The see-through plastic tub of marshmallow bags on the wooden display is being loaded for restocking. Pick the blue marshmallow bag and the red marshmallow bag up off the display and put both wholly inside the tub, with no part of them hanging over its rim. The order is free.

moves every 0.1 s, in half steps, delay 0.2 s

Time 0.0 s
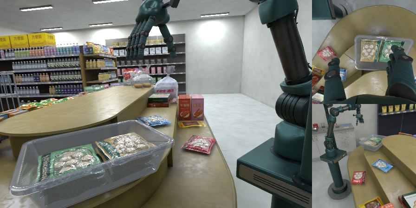C512 R499485393500600500420500440126t500424645i535574647m512574647r488574647l465574647

hold
Rt500497499i500503499m500503499r500503499l500503499
Rt500490494i500510495m500510495r500510495l500510495
Rt500481487i500520489m500520489r500520489l500520489
Rt500477482i500524485m500524485r500524485l500524485
Rt500480484i500519487m500519487r500519487l500519487
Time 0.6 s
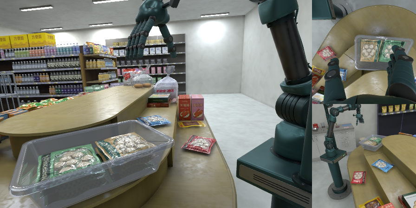C512 R499485393500600500420500440126t500421643i535577645m512577645r488577645l465577645

Rt500486488i500511491m500511491r500511491l500511491
hold
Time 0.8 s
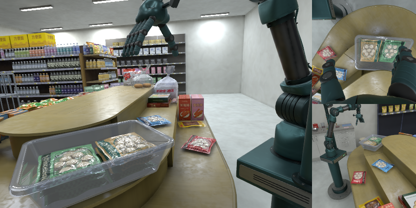C512 R499485393500600500420500440126t500414639i535588640m512588640r488588640l465588640

hold
R500502504
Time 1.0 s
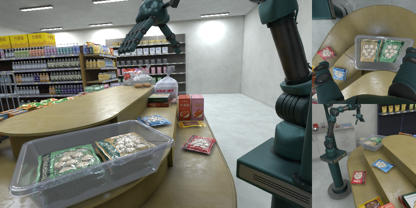C512 R499485393500600500420500440126t500402629i535601631m512601631r488601631l465601631

R499514528
R497528554500502500500
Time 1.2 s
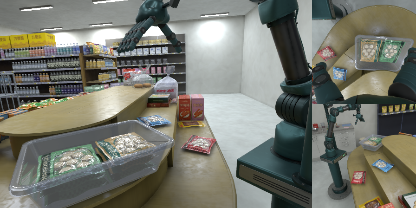C512 R499485393500600500420500440126t500399626i535602629m512602629r488602629l465602629

R498540581500504500500t500499499
R498548597500504500500
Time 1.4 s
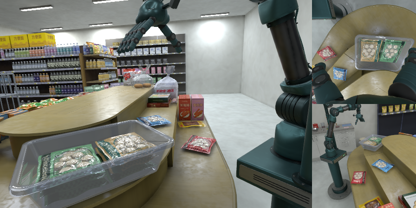C512 R499486395500600500420500440126t500398625i535603628m512603628r488603628l465603628

R498552606500504500500
R499556610501504502500
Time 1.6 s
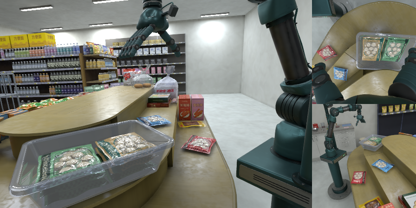C512 R499489402500600500419500441126t500398625i535603628m512603628r488603628l465603628

R500556609501506502500
R501554611503506501500
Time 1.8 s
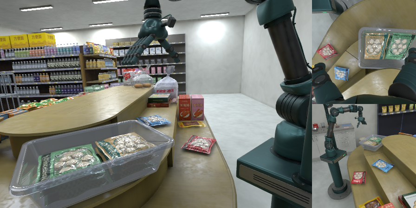C512 R498493410500600500419500441126t500397625i535603628m512603628r488603628l465603628

R500554609502506499500
R503554610502506499500
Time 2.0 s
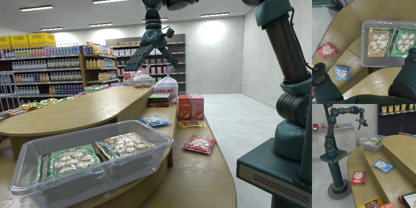C512 R498500424500600500418499443126t500397625i535603628m512603628r488603628l465603628

R503554610501506502500
R503554610501506502500
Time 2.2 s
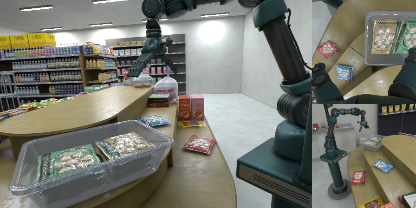C512 R498506435500600500417500445126t500397625i535603628m512603628r488603628l465603628

R503554610501508502500
R502556608502508499500
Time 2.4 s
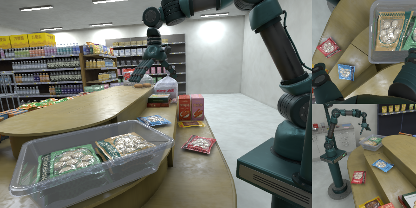C512 R498510443500600500416500446126t500397625i535603628m512603628r488603628l465603628

R501556611503506501500
R499558610503506501500
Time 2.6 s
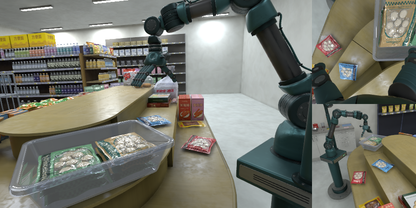C512 R499516456499600500414499449126t500397625i535603628m512603628r488603628l465603628

R498558608503506501500
R497558607500508500500
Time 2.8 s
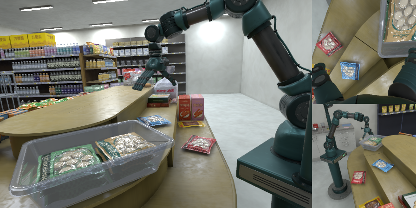C512 R499522468500600500413500451126t500397625i535603628m512603628r488603628l465603628

R494558606500506500500
R493560609501506502500
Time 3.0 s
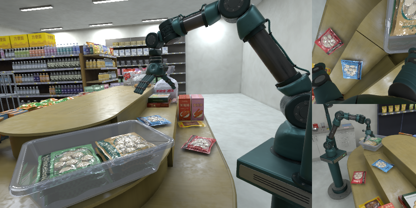C512 R499528478499600501412500453126t500397625i535603628m512603628r488603628l465603628

R489562606503506501500
R489562606503506501500
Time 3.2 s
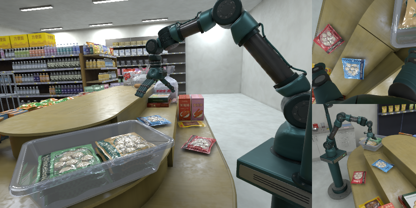C512 R498533489500600500411500455126t500397625i535603628m512603628r488603628l465603628

R488564604502506499500
R489566606501506502500
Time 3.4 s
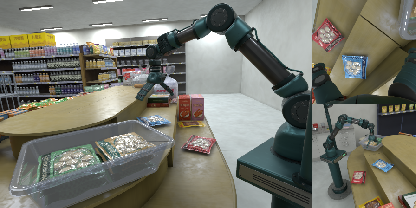C512 R497540500499600501410499457126t500397625i535603628m512603628r488603628l465603628

R486568603501504502500
R485568602501504502500
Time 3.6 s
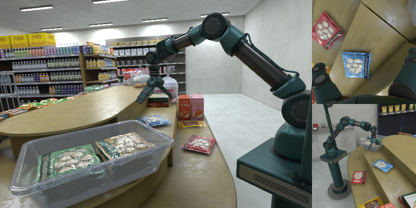C512 R496546510500600501409500459126t500397625i535603628m512603628r488603628l465603628

R483572598
R485574597
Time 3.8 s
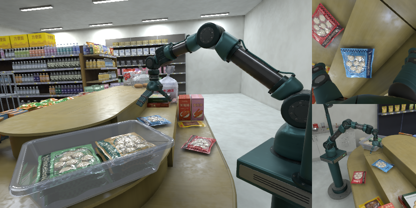C512 R495552520499600501408499460126t500397625i535603628m512603628r488603628l465603628

R484578593
R486582587
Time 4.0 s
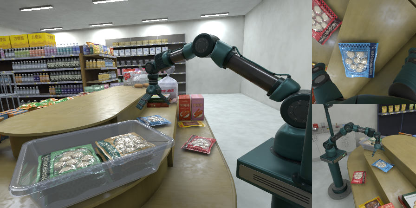C512 R493559530499600501408499461126t500397625i535603628m512603628r488603628l465603628

R487582573
R490578558
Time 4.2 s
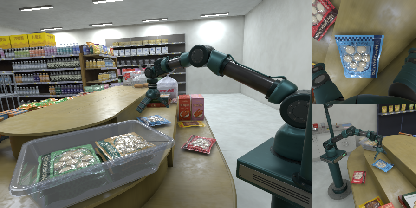C512 R491567540499600501408499461126t500397625i535603628m512603628r488603628l465603628

R492564536
R494552519
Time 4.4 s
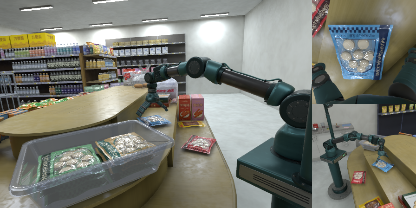C512 R490575547499600500408499461126t500397625i535603628m512603628r488603628l465603628

R498528508
hold
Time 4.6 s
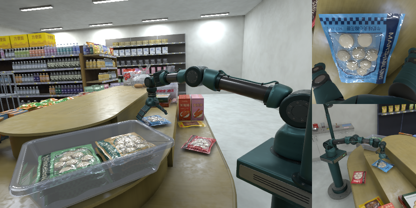C512 R489582552499600501408499461126t500397625i535603628m512603628r488603628l465603628

hold
hold
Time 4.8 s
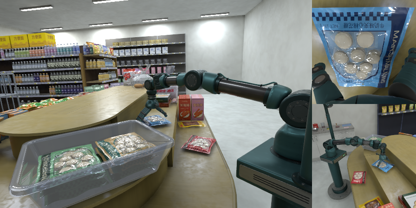C512 R489586552499600501408499461126t500397625i535603628m512603628r488603628l465603628

R500504500
R503508501
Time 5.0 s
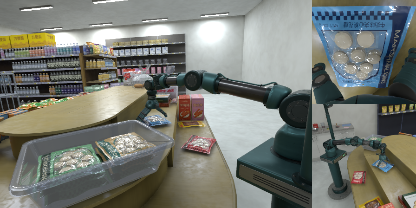C512 R489586553499600501408499461126t500397625i535603628m512603628r488603628l465603628

R504512500
R504510500500502500500
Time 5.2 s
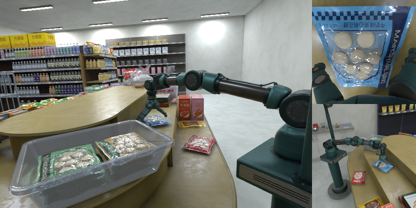C512 R489586553499600501408499461126t500397625i535603628m512603628r488603628l465603628

R504512500
R505512502
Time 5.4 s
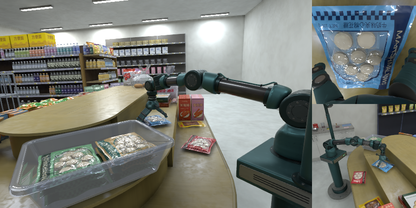C512 R489587553499600501408499461126t500397625i535603628m512603628r488603628l465603628

R505512502
R503510501
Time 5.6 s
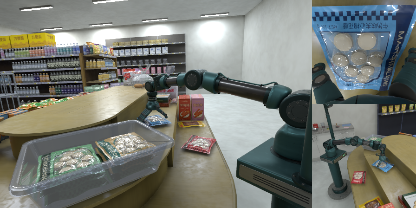C512 R490588553499600501408499462126t500397625i535603628m512603628r488603628l465603628

R502512499
R500512500
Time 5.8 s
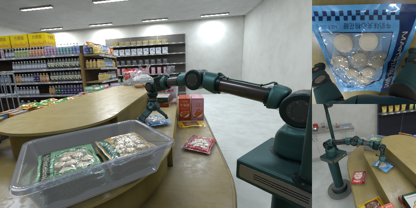C512 R490589553499600501408499462126t500397625i535603628m512603628r488603628l465603628

R500512500
R500512500
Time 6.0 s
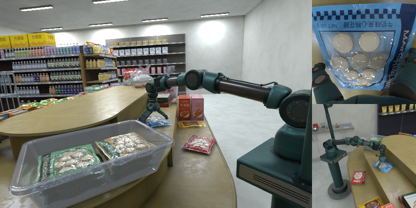C512 R491590553499600501408499462126t500397625i535603628m512603628r488603628l465603628

R500512500
R500514500
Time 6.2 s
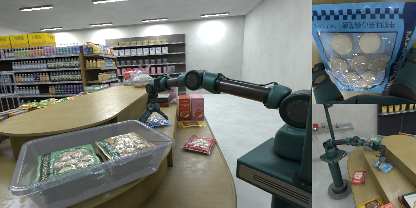C512 R491592553499600501408499462126t500397625i535603628m512603628r488603628l465603628

R500500500m500499500
Ri500498501r500499501
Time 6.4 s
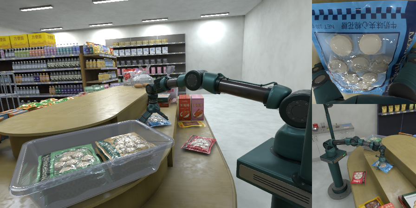C512 R491593553499600501408499462126t500397624i535603628m512603628r488603628l465603628

hold
Ri500499500m500501499r500499500
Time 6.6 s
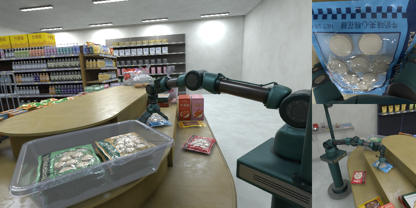C512 R491593553498600501408499462126t500397624i535604627m512603628r488603628l465603628

hold
Ri500502498m500502498
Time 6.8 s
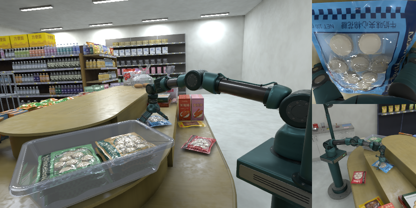C512 R491592553499600501408499462126t500397624i535602629m512601630r488603628l465603628

R500500500t500502502i500498501m500498501r500498501l500497502
Rt500501501i500499500m500499500r500499500l500499501
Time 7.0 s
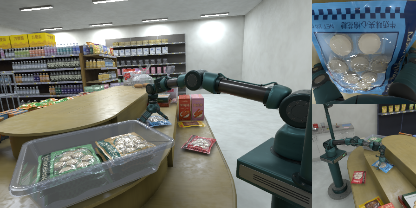C512 R490592553498600501408499462126t500397624i535600630m512601630r488600630l465603628

R500498500t500507506i500497502m500497502r500497502l500497502
R502496499t500515511i500494504m500495504r500495504l500494504
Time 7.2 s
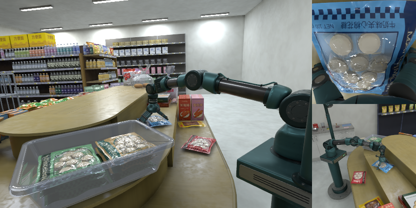C512 R490592553498600501408499462126t500397624i535599631m512599631r488599631l465601629

R502494499t500521514i500491506m500492506r500492506l500491507
R500494500502500499500t500520513i500491506m500491506r500491506l500492506
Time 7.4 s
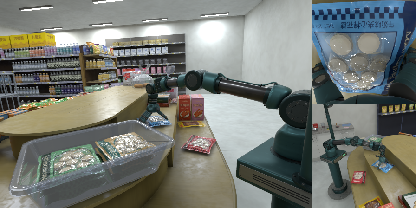C512 R490592553498600501408499462126t500400627i535598631m512598631r488598632l465600630

R499496498t500518511i500492505m500492505r500492505l500492505
R499498498t500516509i500493504m500493503r500493503l500493503
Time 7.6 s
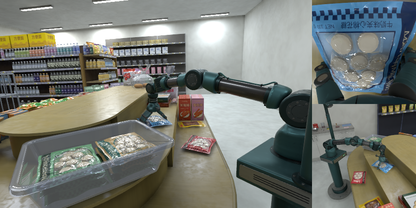C512 R491591553499600501407499462126t500406631i535595634m512595634r488595634l465597633

R499498498t500520509i500489505m500490504r500490504l500490504
R498498501t500520509i500489506m500489505r500490505l500490504
